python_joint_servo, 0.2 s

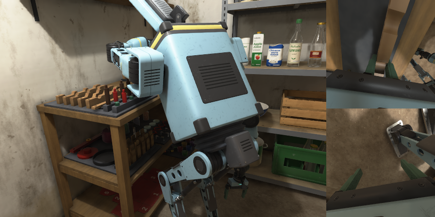R joints 7 14 -34 38 -159 2 -147, -26 -262 228, 6 13 -99, 31 94 15, 110. L joints 134 4 -89 76 100 -95 15, 527 -34 929, -1 0 -100, -84 -54 0, 24. Torso joints 312. Base. Camera -741 610 1172, 83 -46 -32, -50 -87 -4
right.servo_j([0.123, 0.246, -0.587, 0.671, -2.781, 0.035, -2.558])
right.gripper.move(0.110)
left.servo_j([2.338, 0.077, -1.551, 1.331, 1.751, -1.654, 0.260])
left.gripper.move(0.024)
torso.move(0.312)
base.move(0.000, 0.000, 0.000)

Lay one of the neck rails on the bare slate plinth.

right.servo_j([0.125, 0.245, -0.589, 0.665, -2.780, 0.032, -2.558])
left.servo_j([2.336, 0.010, -1.549, 1.285, 1.748, -1.648, 0.280])
left.gripper.move(0.001)
